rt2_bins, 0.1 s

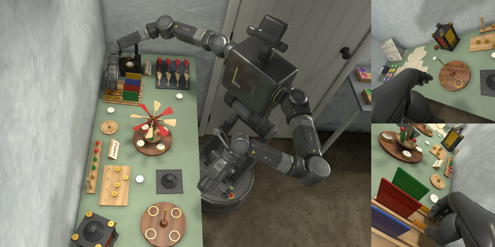R 399 -595 80, 0 1 -100, 71 70 0, 18, tips 15 30 125, 21 63 126, 4 63 125, -12 64 122, -27 66 110. L 485 203 286, 0 0 -100, -100 0 0, 96, tips 15 12 123, 21 -106 124, 4 -106 125, -13 -107 122, -28 -104 102. Base. Camera 1057 492 1521, -45 -37 -81, -73 67 10

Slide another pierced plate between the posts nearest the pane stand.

0 128 128 128 128 128 128 206 128 128 128 128 128 128 128 128 128 128 128 128 128 128 128 128 128 128 128 128 128 0 128 128 128 128 128 128 128 128 128 128 128 128 128 128 128 128 128 128
